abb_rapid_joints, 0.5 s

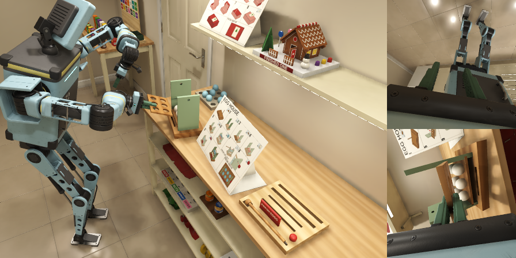R joints 101 15 -106 113 7 -82 12, 527 34 171, 91 23 -34, -33 -7 -94, 9. L joints 133 44 -113 120 132 -91 69, 296 193 227, -50 4 -87, 0 -100 -4, 48. Torso joints 479. Base. Camera 748 -1334 999, 0 81 -58, 100 1 1
T_ROB_R: MoveAbsJ [101.3,15.2,-106.0,113.3,6.9,-81.6,12.3], vmax, fine, tool0;
T_ROB_R: g_MoveTo 8.6;
T_ROB_L: MoveAbsJ [132.9,43.5,-112.5,119.6,132.3,-90.7,68.6], vmax, fine, tool0;
T_ROB_L: g_MoveTo 48.4;
Set_torso [478.5];
Set_base [0.0,0.0,0.0];

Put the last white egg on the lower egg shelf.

T_ROB_R: MoveAbsJ [100.7,14.2,-106.3,109.2,5.3,-78.3,11.9], vmax, fine, tool0;
T_ROB_R: g_MoveTo 0.0;
Set_base [0.2,0.0,0.0];
